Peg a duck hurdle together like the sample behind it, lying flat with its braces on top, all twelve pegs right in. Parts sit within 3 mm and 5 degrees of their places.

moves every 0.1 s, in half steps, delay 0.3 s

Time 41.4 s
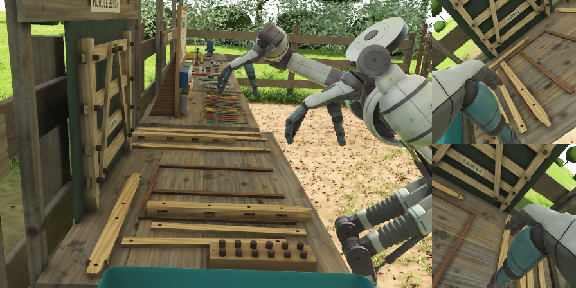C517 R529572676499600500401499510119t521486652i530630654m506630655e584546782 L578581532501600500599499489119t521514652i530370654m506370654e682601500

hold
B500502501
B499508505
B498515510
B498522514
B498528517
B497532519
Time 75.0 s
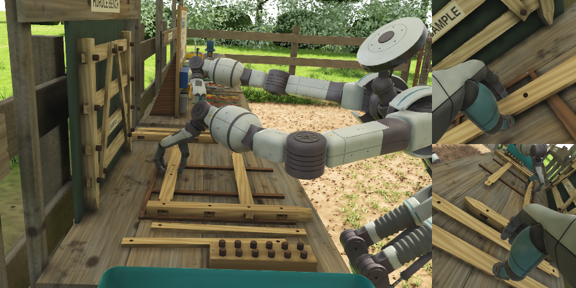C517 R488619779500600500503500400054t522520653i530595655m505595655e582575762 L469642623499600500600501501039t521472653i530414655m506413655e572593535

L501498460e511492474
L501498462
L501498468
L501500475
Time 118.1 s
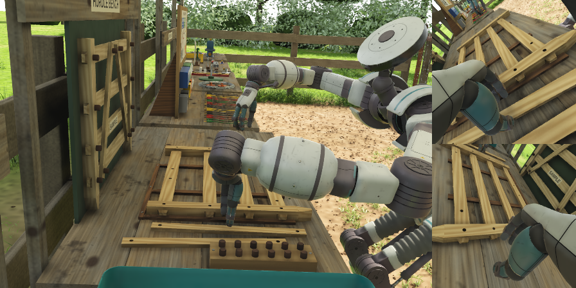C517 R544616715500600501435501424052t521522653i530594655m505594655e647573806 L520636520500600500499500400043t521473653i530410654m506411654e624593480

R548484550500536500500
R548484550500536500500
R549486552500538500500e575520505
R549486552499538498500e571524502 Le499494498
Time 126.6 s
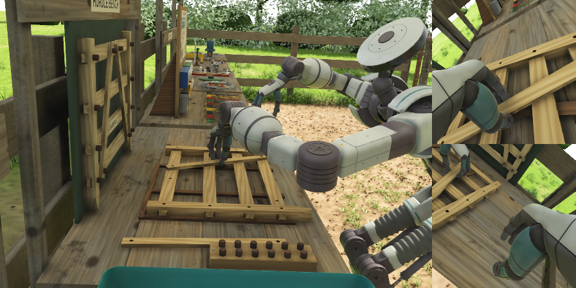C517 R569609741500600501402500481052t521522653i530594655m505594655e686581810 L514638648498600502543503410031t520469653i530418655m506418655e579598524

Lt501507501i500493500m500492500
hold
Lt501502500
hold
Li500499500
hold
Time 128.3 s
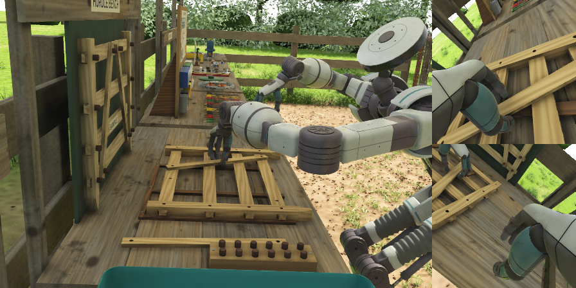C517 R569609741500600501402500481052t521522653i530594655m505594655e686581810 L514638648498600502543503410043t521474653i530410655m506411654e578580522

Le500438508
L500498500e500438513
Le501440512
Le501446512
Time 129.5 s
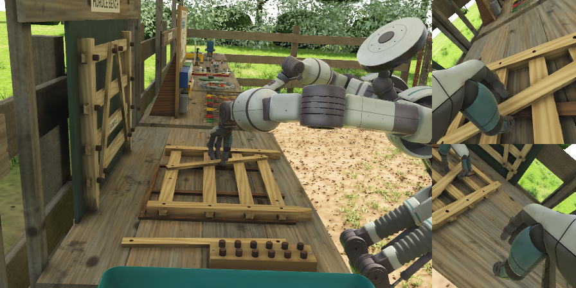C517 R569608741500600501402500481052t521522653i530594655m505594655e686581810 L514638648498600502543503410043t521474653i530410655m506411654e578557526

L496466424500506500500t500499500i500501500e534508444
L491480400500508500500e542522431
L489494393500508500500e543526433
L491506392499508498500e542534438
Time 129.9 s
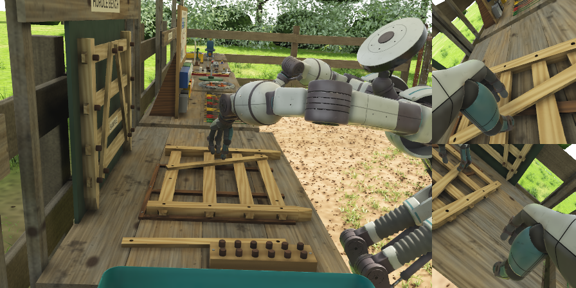C517 R569609742500600500402500481052t521522653i530594655m505594655e686581810 L513629640498600502541503409041t521472653i530411655m506411654e583554519

L489498393499508498500e545526441
L492502394498508499500e543524448
L492500394498508499500e539524455
L491502392498508499500e539524457
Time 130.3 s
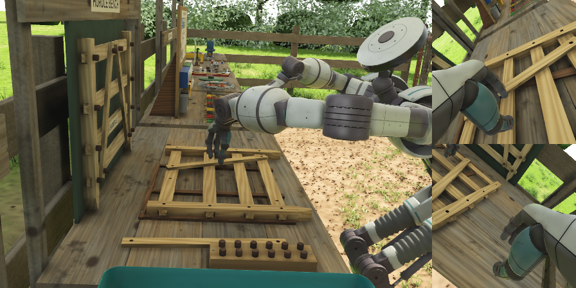C517 R569609741500600501402500481052t521522653i530594655m505594655e686581810 L511628617498600503536503407041t521473653i530411655m506411654e592560505

L489502393499506498500e539518461
L490502395498506499500e536514466
L490498395498508499500e531512472
L492502394498508499500e530512474
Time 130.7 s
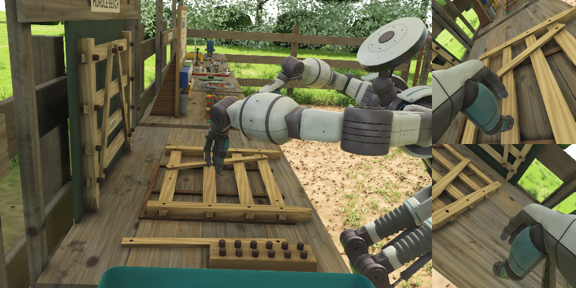C517 R569609741500600501402500481052t521522653i530594655m505594655e686581810 L509628594498600502530503405041t521473653i530411655m506411654e601565496

L492502394498508499500e527514477
L492500394498508501500e523510481
L492500394499508498500e524508482
L492500394499506498500e517510487
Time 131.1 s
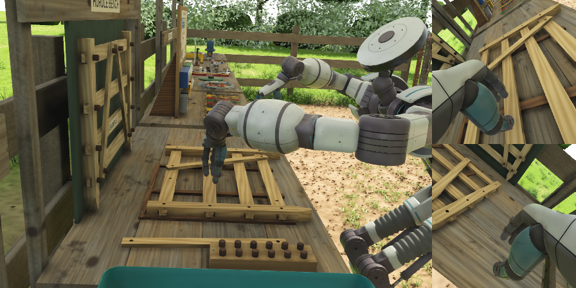C517 R569608741500600501402500481052t521522653i530594655m505594655e687581810 L507628572499600501525502403041t521473653i530411655m506411654e608568490

L492502394498506499500e514506490
L490502395498508499500e507504496
Re501502498 L490500395498508499500e503506497
L490500395498508499500e498506501
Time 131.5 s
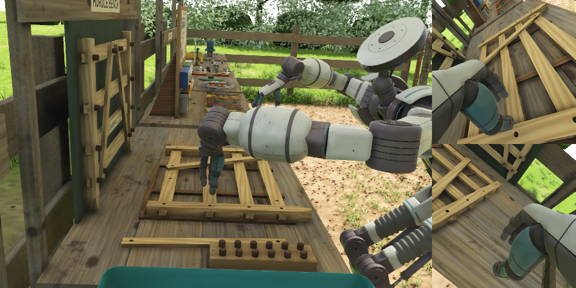C517 R569608741500600501402500481052t521522653i530594655m505594655e686581810 L506628549499600502519502402041t521473653i530411655m506411654e613570486

L492504394498508499500e497502503
L490496395498508501500
L492502394496508499500
L491512398496506499500
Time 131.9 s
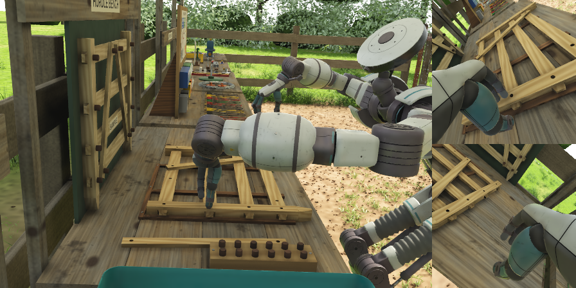C517 R569609741500600501402500481052t521522653i530594655m505594655e686581810 L504629529500600502514502401041t521473653i530411655m506411654e613572486

L489518407498506499500e475506520
R500500500 L493536435e478506517
L495544470498502499500e483514511
L498532492
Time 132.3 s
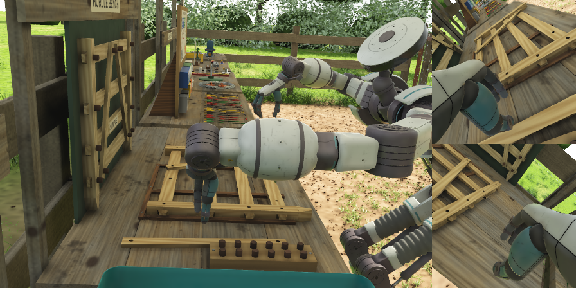C517 R569609741500600501402500481052t521522653i530594655m505594655e687581810 L502630504499600501508501400041t521473653i530411655m506411654e609573489

hold
L500500500
L500500500498500501500
L500504500
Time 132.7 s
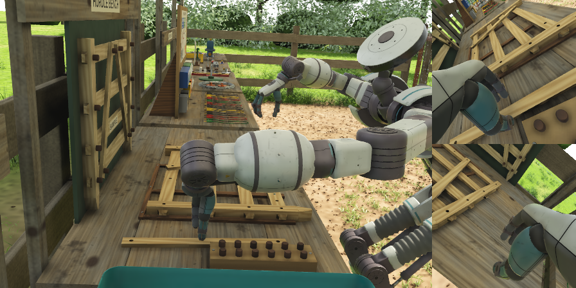C517 R569609741500600501402500481052t521522653i530594655m505594655e687581810 L501636500500600501507501400041t521473653i530411655m506411654e607576490

L501518502
L501536502
L502542499
L499536498502500501500
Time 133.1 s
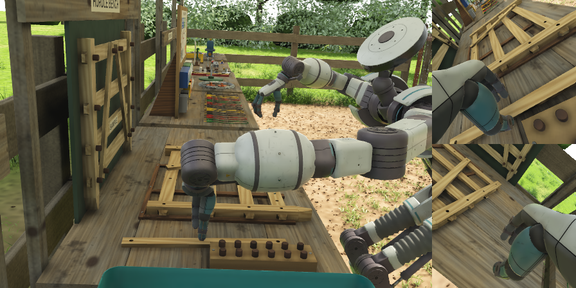C517 R569609741500600501402500481052t521522653i530594655m505594655e687581810 L501638500500600500507500400041t521473653i530411655m506411654e607576490

L499520498
hold
Lt500501501
L500504500t500500501i500502500m500501500
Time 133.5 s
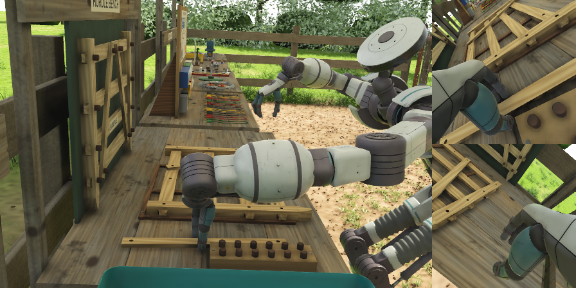C517 R569609741500600501402500481052t521522653i530594655m505594655e687581810 L501644500499600501507501400041t521473653i530411655m506411654e607579490

Lt500496500i500505500m500504500
Lt500493500i500508500m500508501
Lt500490500i500505500m500510501
Lt500495500i500502500m500504500
Lt500494500i500499500m500505500
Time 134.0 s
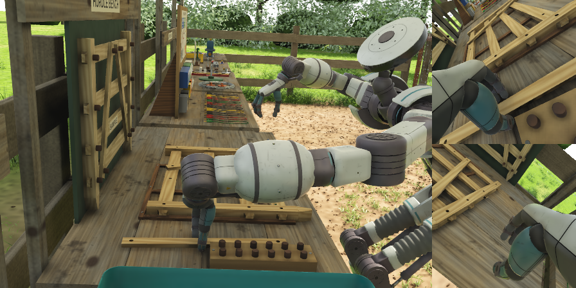C517 R569609741500600501402500481052t521522653i530594655m505594655e687581810 L501644500499600500507500400038t521472653i530415655m506413654e607579490

Lt501492498i500505499m500503499
Lt502480494i499513496m500507497
Lt503469490i499519494m500510495
Lt503471491i499517495
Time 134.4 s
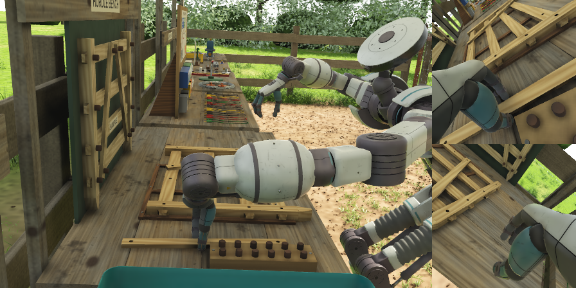C517 R569608741500600501402500481052t521522653i530594655m505594655e687581810 L501644500499600500507500400030t521469654i530418655m506419655e607579490

hold
Li500516495m501509497
hold
L499500502t503473492i500515495
L499476502t502474492
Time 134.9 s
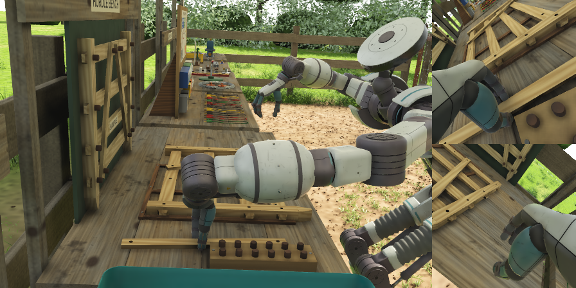C517 R569608741500600501402500481052t521522653i530594655m505594655e687581810 L501644500499600500507500400026t521467653i529421654m506420654e607579490

L499446504t502475493i500514496m500508497e501474498
L502418514500502500500e501460498
L507414531500506500500t502476493e503462497
L511444564500510500500e505478494
L513482592500514500500t502477493i500513496e503492495
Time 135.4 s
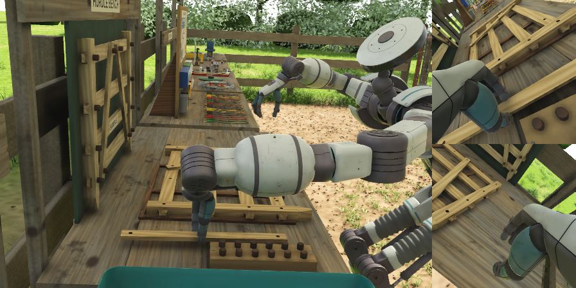C517 R569609741500600501402500481052t521522653i530594655m505594655e686581810 L501635501499600501506501400026t521467653i530420654m506420654e608575489

L513502607499518498500e501498502
Re499502502 L511502609502518499500e495496506
L514502611502518499500e486500508
L513502609500518500500e484502511
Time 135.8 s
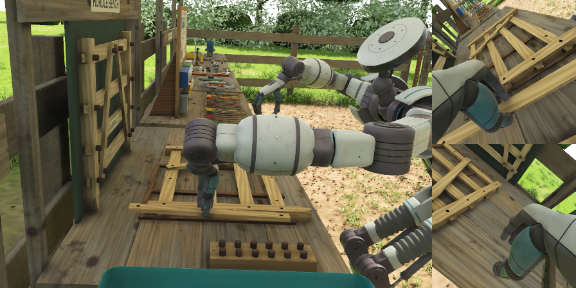C517 R569608741500600501402500481052t521522653i530594655m505594655e687580810 L504628518499600500496500400026t521467653i530420654m506420654e609572489

L513500609500516500500e481500514
L513500607502516499500e478496519
L515502606502518499500e475498522
L515502608502518499500e470498526
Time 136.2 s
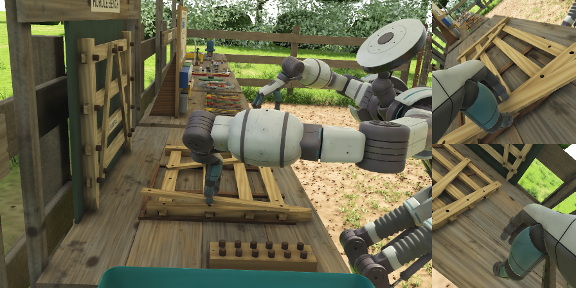C517 R569608741500600501402500481052t521522653i530594655m505594655e686582810 L507628542499600499483499401026t521467653i530420654m506420654e606571491

L513504609500516500500e469496528
L511502609500516500500e464498534
L514506604502518499500e461504537
L513514594502516499500e468506532
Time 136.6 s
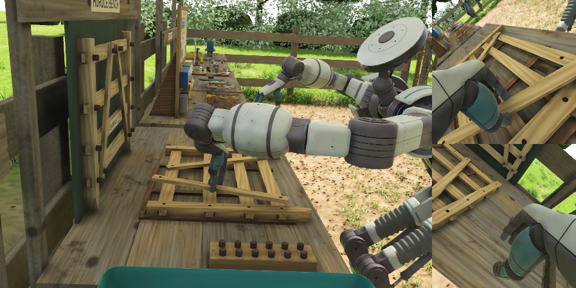C517 R569609741500600501402500481052t521522653i530594655m505594655e686581810 L510629565499600500471499404026t521467653i530420654m506420654e600570496

L507528560500510500500e478508523
L504538528e487516512
L502528506e500514500
L500512500e498508501
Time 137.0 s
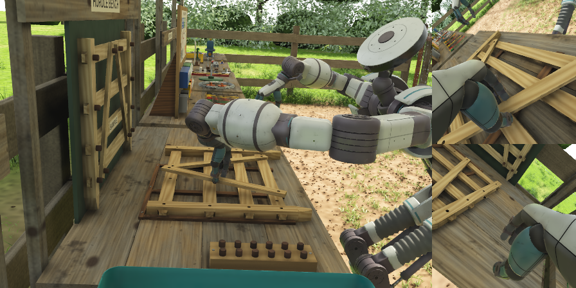C517 R569609741500600501402500481052t521522653i530594655m505594655e686581810 L513632584499600499461499408026t521467653i530420654m506420655e593571503

Le500500500
hold
L500500500502500499500
L499502498503500497500
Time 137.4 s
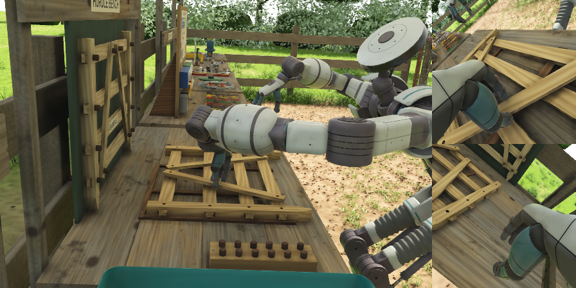C517 R569608741500600501402500481052t521522653i530594655m505594655e686581810 L513636584499600500461499408026t521467653i530420654m506420654e592573504

L498506499505500494500
L498510501
L500512500
L500508500
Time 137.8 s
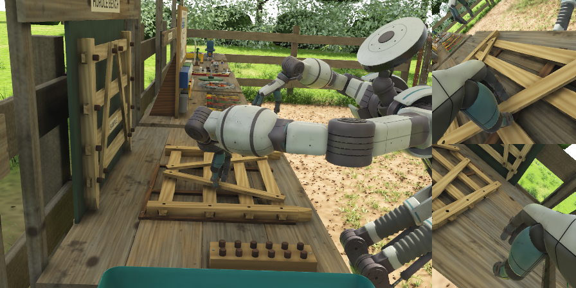C517 R569608741500600501402500481052t521522653i530594655m505594655e686581810 L513637585501600502461502408026t521467653i530420654m506420654e592574504

hold
hold
hold
Lt501489498i500507498m500504499
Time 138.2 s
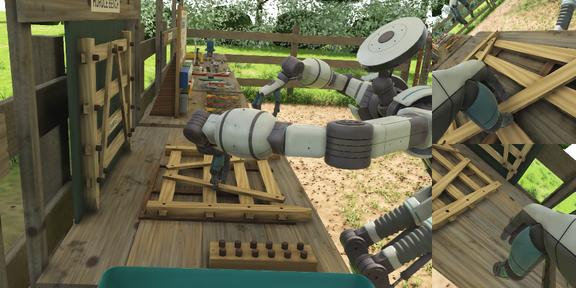C517 R569608741500600501402500481052t521522653i530594655m505594655e686581810 L513638585502600502461503408026t521467653i530420654m506420655e592575504

Lt499500500i500501500m500501500
Lt500501500i500499500m500499500
L499502498
Lt500501500i500499500m500499500
Li500499500
Lt500505500i500495500m500495500
Lt501509500i500491500m500491499
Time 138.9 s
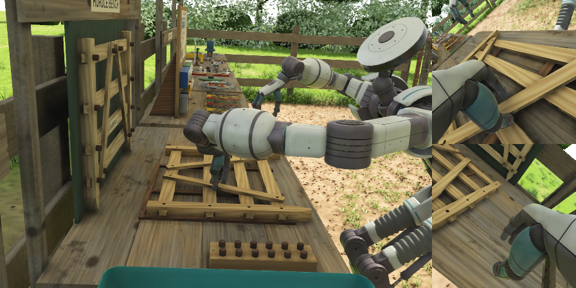C517 R569609741500600501402500481052t521522653i530594655m505594655e686581810 L513638585502600502461502408030t521468653i530418655m506418655e592575504

Lt501509500i500493500
Lt501508500m500496500
Li499500500
Lm500501500
Lt500502500
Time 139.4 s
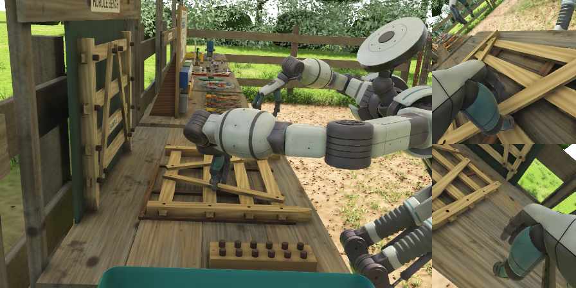C517 R569609741500600501402500481052t521522653i530594655m505594655e686581810 L513638585502600502461503408045t521475653i530410655m506410654e592575504

Lt500501501
Lt500500501
Lt500499500
Lt500499500
L500490500t500499500
L500466500t500498500e500482500
L500448500t500498500e502474499
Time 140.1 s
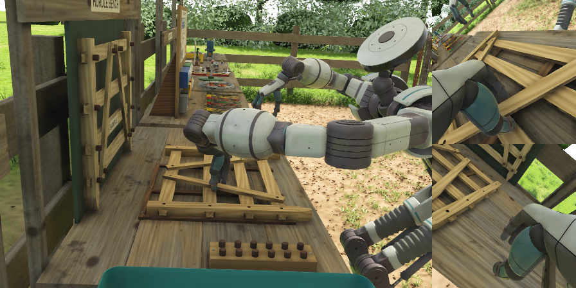C517 R569608741500600501402500481052t521522653i530594655m505594655e686581810 L513638584502600502461502408047t522477653i530410655m506410654e592575504

L501444502t500498500e499474502
L501458502
hold
L499498498
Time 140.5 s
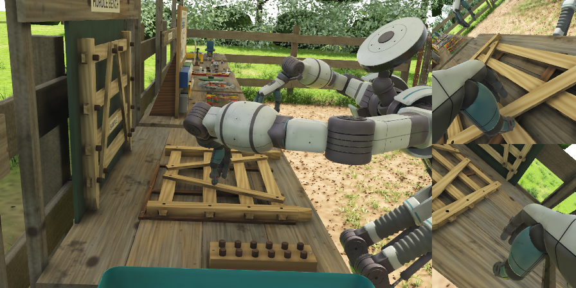C517 R569608741500600501402500481052t521522653i530594655m505594655e686581810 L513629585502600502461503408045t522475653i530410655m506410654e592571504

hold
hold
Lt499501500i500498500m500501500
Lt499509501i498488502m500510496
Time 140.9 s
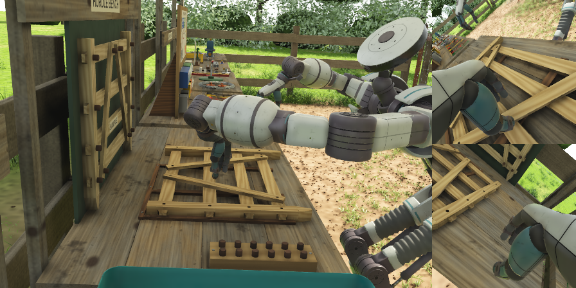C517 R569609741500600501402500481052t521522653i530594655m505594655e686581810 L513627584502600502461503408044t522474653i530410655m506410654e592570504

Lt500523502i496475502m501527475
Lt500529500i493467498m502534450
Lt501527498m502524450
Lt500519496i496485496
Lm501500486
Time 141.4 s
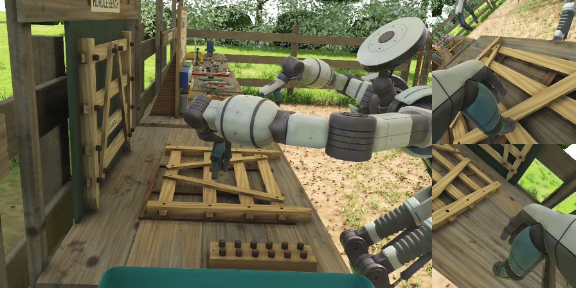C517 R569609741500600501402500481052t521522653i530594655m505594655e686581810 L513627584502600502461503408058t521489655i527392657m506431639e592570504

Lm501500494
Lt500502500m500499496
Li500499500m500500498
hold
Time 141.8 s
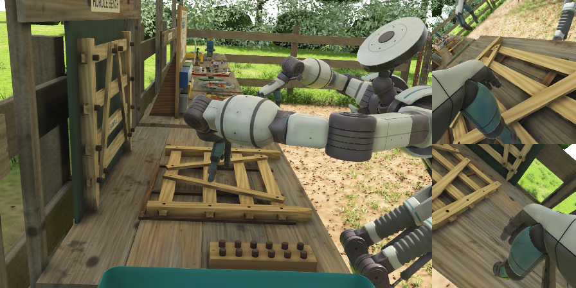C517 R569608741500600501402500481052t521522653i530594655m505594655e686581810 L513627584502600502461503408082t521512652i522372653m508446597e592570504

L501500498t500493502i500508502
L512500478500492500500t500490501i500512502
L525502451500482500500t500489501
L537502422500472500500t500490500i500508500e573500430
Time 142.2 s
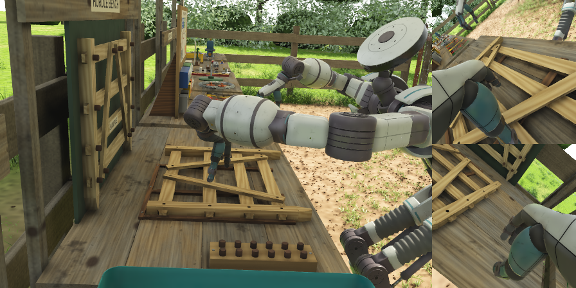C517 R569609741500600501402500481052t521522653i530594655m505594655e686581810 L513627584502600502461503408085t521514652i522370653m509446593e592570504

L545504405502466499500t500491500i500508500e593500420
L548504400502462499500t500490500i500510500e600500422
L548504402500462500500t500489500i500510500
L548502402500464500500t500490496i500511493
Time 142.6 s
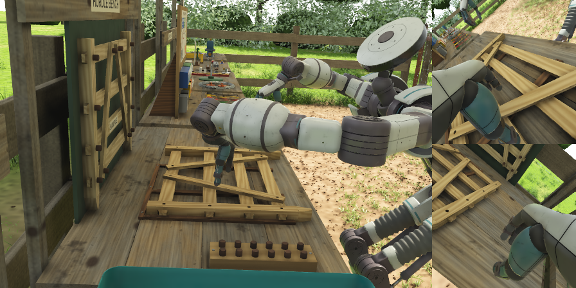C517 R569609741500600500402500481052t521522653i530594655m505594655e686581810 L518627572502600502475502403065t521500653i522384655m509446593e606570491

L548504400500464500500t501489489i501511488
L548504400500462500500t502490485i502510484e608506449
L548504400500462500500t502493486i503508487e610502455
L548502402500464500500t501494489i502509492
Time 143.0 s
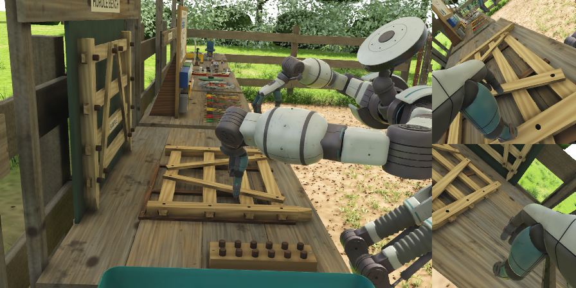C517 R569609741500600500402500481052t521522653i530594655m505594655e687581810 L529628551501600502503502400044t522487652i522399651m509446593e629572477

L548504402500464500500t501492494i502509497
L546504401500464500500t500490497
L548504402500464500500t500491499i500505500
L548504402500462500500t500494500i500504500
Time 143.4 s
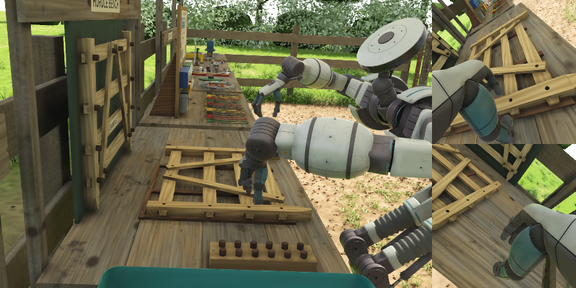C517 R569608741500600500402500481052t521522653i530594655m505594655e686582810 L539629530500600503530502405028t524476635i525411635m509446593e652574468

L548504402498462501500t500499500
L548504400498464501500t501500500
L548504402500464500500t500499500
L548504402500464500500t500501500i500501500
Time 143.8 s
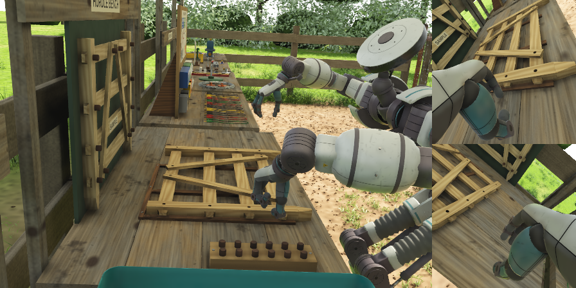C517 R569608741500600500402500481052t521522653i530594655m505594655e686582810 L549630509499600503555503417014t524466633i526418635m509446593e673578465

L547504405498464501500t500498499i501504499m500500498
L539504420498468501500t500498500i500501500m500499500
L529502437500476500500t500497499i500502499m500500499
L516502464499488498500t500499500i500498500m500500501
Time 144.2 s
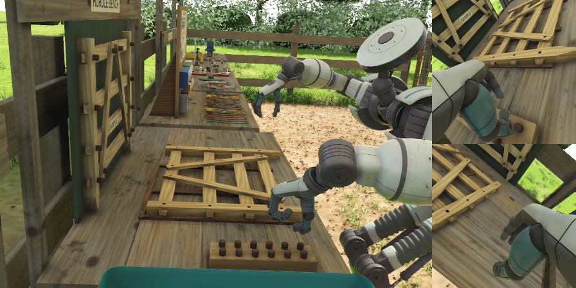C517 R569608741500600500402500481052t521522653i530594655m505594655e686582810 L559631488498600502576503435014t524467633i526419635m509446593e691580465

L505502488498496499500
Lt500500501i500498501
L499500502
L500502500
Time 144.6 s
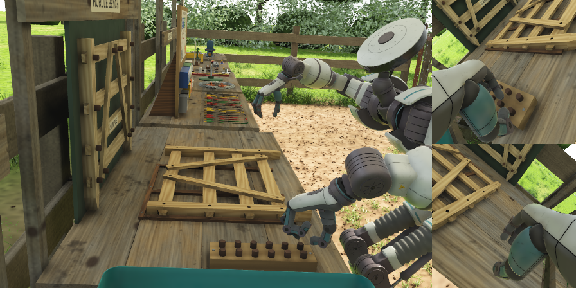C517 R569608741500600501402500481052t521522653i530594655m505594655e686582810 L564631476498600502584503447011t524464633i526421635m509446592e697580466

L500514500
L499528502
L499536502
L498534501
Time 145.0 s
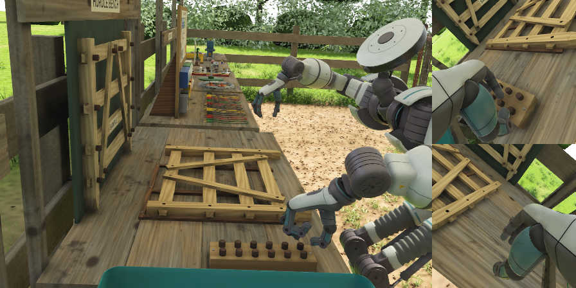C517 R569608741500600501402500481052t521522653i530594655m505594655e686582810 L564632477498600501584502447012t524464633i526419635m509446593e697580466

L500530500
L500528500
L500518500
L500506500
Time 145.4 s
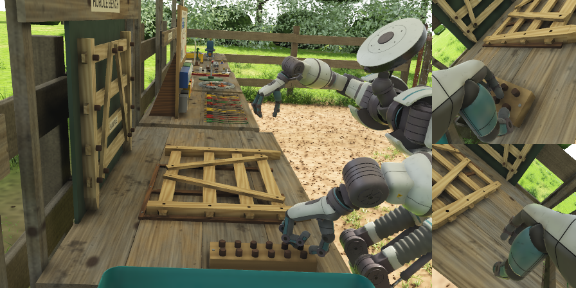C517 R569609741500600501402500481052t521522653i530594655m505594655e686582810 L564639477498600501584502446012t524464633i526419635m509446593e697580466

hold
Lt500498500i500501500
Lt500495500i500505500
hold
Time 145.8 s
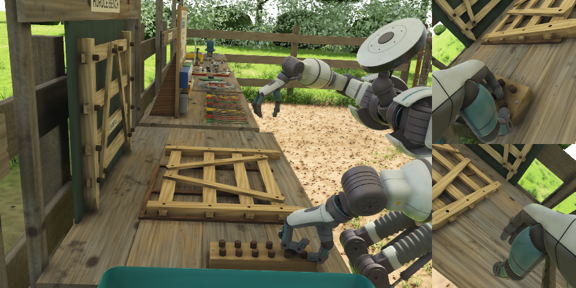C517 R569608741500600501402500481052t521522653i530594655m505594655e686582810 L564642477498600501585502447011t524464633i526420635m509446593e697580466

Li501505500
Lt500498500i501505500
Lt500503500i500502500
Lt500501499i500501499m500500499
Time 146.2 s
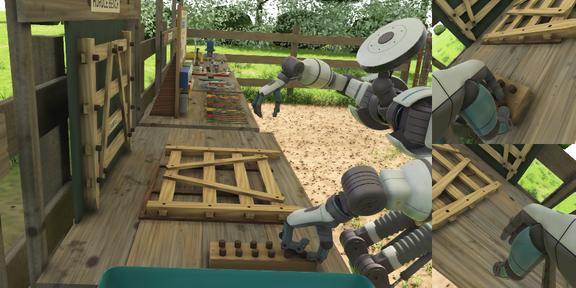C517 R569609741500600501402500481052t521522653i530594655m505594655e686582810 L564642477498600501584502447005t524460633i526424635m509446593e697580466

Lt500498498i500502498m500501496
Li500501499
Lt500496499i500503500m500500496
Lm500500496
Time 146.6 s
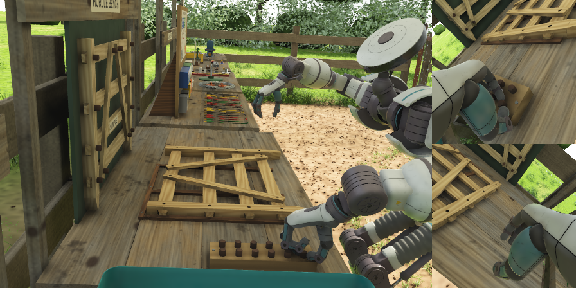C517 R569609741500600501402500481052t521522653i530594655m505594655e686582810 L564642477498600501584502446006t524462633i527426635m509446592e697580466

Lm500500496
Lt501496499i501503499m500500496
L500498500m500500496
L500484500i501504499
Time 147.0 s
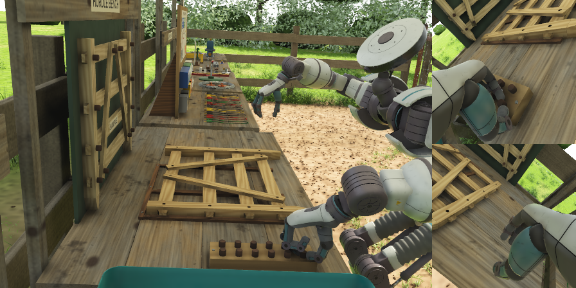C517 R569609741500600501402500481052t521522653i530594655m505594655e686582810 L564642477498600501584502446003t524460633i527427635m509446587e697580466

L500464500m500499497
L500448500
L501440502
L499436519
